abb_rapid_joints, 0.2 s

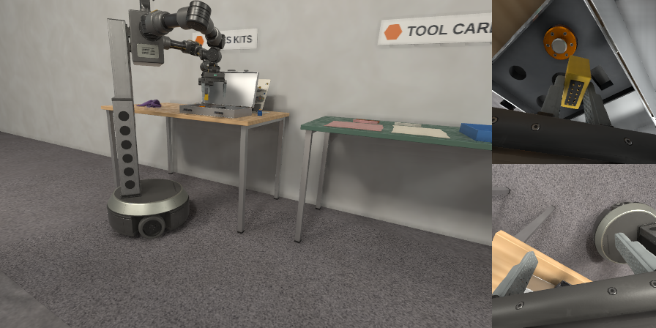R joints 94 65 -111 126 -75 -9 60, 378 -402 951, 0 0 -100, -100 0 0, 110. L joints 88 25 -107 110 -66 -5 75, 455 131 930, -2 -14 -99, 99 -16 0, 27. Torso joints 812. Base. Camera -16 -1916 1007, 36 89 -28, 93 -36 4
T_ROB_R: MoveAbsJ [94.0,65.0,-111.0,126.2,-74.8,-8.7,59.8], vmax, fine, tool0;
T_ROB_R: g_MoveTo 110.0;
T_ROB_L: MoveAbsJ [88.3,24.7,-106.6,110.3,-66.4,-5.4,74.7], vmax, fine, tool0;
T_ROB_L: g_MoveTo 27.0;
Set_torso [811.6];
Set_base [0.0,0.0,0.0];

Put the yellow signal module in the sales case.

T_ROB_R: MoveAbsJ [93.9,65.0,-111.0,126.1,-74.7,-8.8,59.7], vmax, fine, tool0;
T_ROB_L: MoveAbsJ [87.7,23.0,-105.8,107.2,-65.1,-7.2,90.0], vmax, fine, tool0;
T_ROB_L: g_MoveTo 17.8;
